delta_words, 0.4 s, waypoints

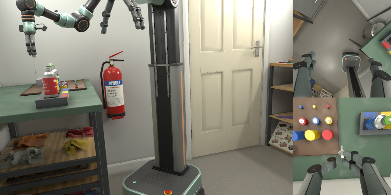R -578 -23 1231, -1 100 -3, 31 -3 -95, 2, tips 0 -10 145, 12 10 146, -12 6 145. L -77 -76 790, 0 100 0, -84 0 55, 126, tips 0 75 145, 12 -74 147, -12 -74 147. Base. Camera 1058, -1 20 98, 100 6 0

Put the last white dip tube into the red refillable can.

R right 69 up 17 near 137 tipnear 2 cw 1 tipleft 1 close 2t500501499i500497499m500500500 L right 1 tipaway 0 B500500500
